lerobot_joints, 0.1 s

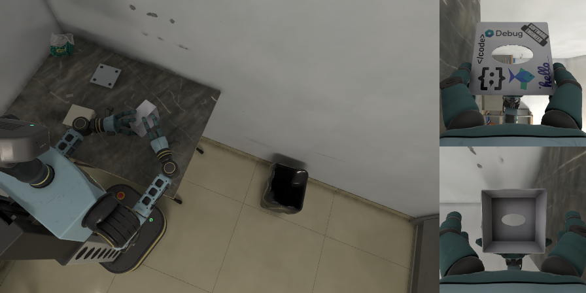R joints -14 -7 -6 110 79 -60 97, 436 15 910, 46 89 1, 0 1 -100, 112, tips 19 -84 120, 19 85 120, -19 85 120, -19 -85 120. L joints -31 -9 2 124 82 -54 93, 407 64 909, 68 -74 0, 0 0 100, 112, tips 19 69 129, 19 -70 128, -19 -73 127, -19 71 127. Torso joints 685. Base. Camera 138 -459 2024, 33 15 -93, 59 -81 8
{"right_j1.pos": -14.4, "right_j2.pos": -6.7, "right_j3.pos": -5.8, "right_j4.pos": 110.2, "right_j5.pos": 78.8, "right_j6.pos": -59.8, "right_j7.pos": 97.1, "right_grip.pos": 100, "right_thumb_x.pos": 18.6, "right_thumb_y.pos": -84.2, "right_thumb_z.pos": 120.3, "right_index_x.pos": 18.6, "right_index_y.pos": 85.3, "right_index_z.pos": 119.6, "right_middle_x.pos": -18.6, "right_middle_y.pos": 85.3, "right_middle_z.pos": 119.6, "right_ring_x.pos": -18.6, "right_ring_y.pos": -85.3, "right_ring_z.pos": 119.6, "left_j1.pos": -31.2, "left_j2.pos": -8.9, "left_j3.pos": 2.0, "left_j4.pos": 123.9, "left_j5.pos": 81.5, "left_j6.pos": -54.0, "left_j7.pos": 92.8, "left_grip.pos": 100, "left_thumb_x.pos": 18.7, "left_thumb_y.pos": 69.1, "left_thumb_z.pos": 129.0, "left_index_x.pos": 18.6, "left_index_y.pos": -70.5, "left_index_z.pos": 127.9, "left_middle_x.pos": -18.6, "left_middle_y.pos": -72.8, "left_middle_z.pos": 126.7, "left_ring_x.pos": -18.6, "left_ring_y.pos": 70.7, "left_ring_z.pos": 127.2, "t1.pos": 685.2, "forward.pos": 0.0, "left.pos": 0.0, "turn_left.pos": 0.0}

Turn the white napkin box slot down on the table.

{"right_j1.pos": -11.0, "right_j2.pos": -9.1, "right_j3.pos": -9.1, "right_j4.pos": 106.4, "right_j5.pos": 74.8, "right_j6.pos": -56.9, "right_j7.pos": 98.0, "right_grip.pos": 100, "right_thumb_x.pos": 18.6, "right_thumb_y.pos": -74.0, "right_thumb_z.pos": 126.6, "right_index_x.pos": 18.6, "right_index_y.pos": 74.5, "right_index_z.pos": 125.9, "right_middle_x.pos": -18.6, "right_middle_y.pos": 74.5, "right_middle_z.pos": 125.9, "right_ring_x.pos": -18.6, "right_ring_y.pos": -74.5, "right_ring_z.pos": 125.9, "left_j1.pos": -31.1, "left_j2.pos": -8.9, "left_j3.pos": 1.9, "left_j4.pos": 124.0, "left_j5.pos": 81.4, "left_j6.pos": -54.0, "left_j7.pos": 92.9, "left_grip.pos": 97, "left_thumb_x.pos": 17.7, "left_thumb_y.pos": 57.1, "left_thumb_z.pos": 133.0, "left_index_x.pos": 19.6, "left_index_y.pos": -55.5, "left_index_z.pos": 132.9, "left_middle_x.pos": -17.6, "left_middle_y.pos": -59.8, "left_middle_z.pos": 131.7, "left_ring_x.pos": -17.6, "left_ring_y.pos": 63.7, "left_ring_z.pos": 130.2, "t1.pos": 685.2, "forward.pos": 0.0, "left.pos": 0.0, "turn_left.pos": 0.0}
